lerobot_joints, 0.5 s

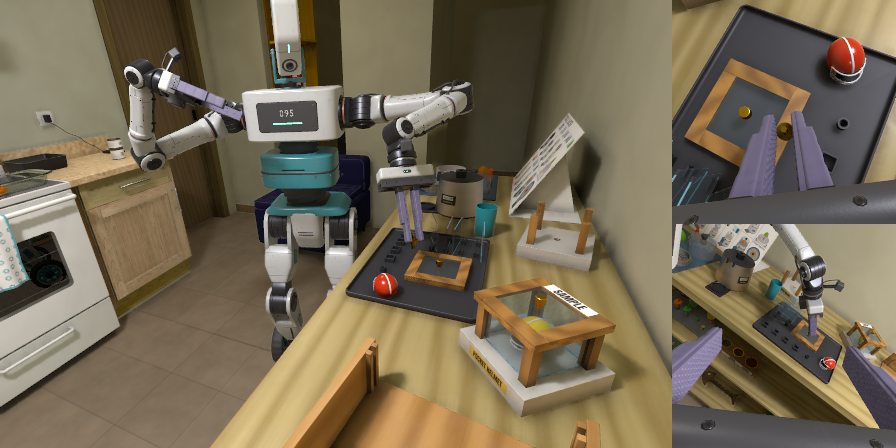R joints 62 45 -17 114 -59 83 -40, 372 -87 372, 0 92 -39, 94 14 32, 128. L joints 113 71 -120 112 -115 63 65, 539 399 85, 51 15 -85, 29 -96 0, 17. Torso joints 374. Base. Camera 1303 362 446, -90 -17 -39, -16 98 -6
{"right_j1.pos": 61.6, "right_j2.pos": 44.8, "right_j3.pos": -17.1, "right_j4.pos": 113.8, "right_j5.pos": -59.1, "right_j6.pos": 83.3, "right_j7.pos": -40.0, "right_grip.pos": 100, "left_j1.pos": 113.2, "left_j2.pos": 70.6, "left_j3.pos": -120.3, "left_j4.pos": 111.5, "left_j5.pos": -115.4, "left_j6.pos": 63.1, "left_j7.pos": 65.1, "left_grip.pos": 13, "t1.pos": 374.5, "forward.pos": 0.0, "left.pos": 0.0, "turn_left.pos": 0.0}

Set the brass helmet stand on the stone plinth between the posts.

{"right_j1.pos": 61.7, "right_j2.pos": 44.8, "right_j3.pos": -17.1, "right_j4.pos": 113.8, "right_j5.pos": -59.1, "right_j6.pos": 83.3, "right_j7.pos": -40.0, "right_grip.pos": 100, "left_j1.pos": 117.9, "left_j2.pos": 83.4, "left_j3.pos": -117.1, "left_j4.pos": 107.5, "left_j5.pos": -113.4, "left_j6.pos": 70.7, "left_j7.pos": 56.6, "left_grip.pos": 0, "t1.pos": 374.2, "forward.pos": 0.0, "left.pos": 0.0, "turn_left.pos": 0.0}
